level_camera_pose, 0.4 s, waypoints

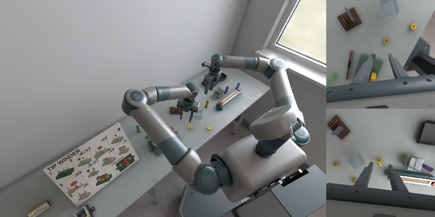R 330 905 911, 0 100 0, 78 0 63, 48. L 143 926 672, -1 100 -1, 93 0 -38, 51. Base. Camera 1077, -1 77 63, 100 1 0
R583726478500600500578500563048 L536732418499600499593500462051 B500500500

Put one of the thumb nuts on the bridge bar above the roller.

R583726478500600499578501563048 L547752423500600500597500476051 B500500499
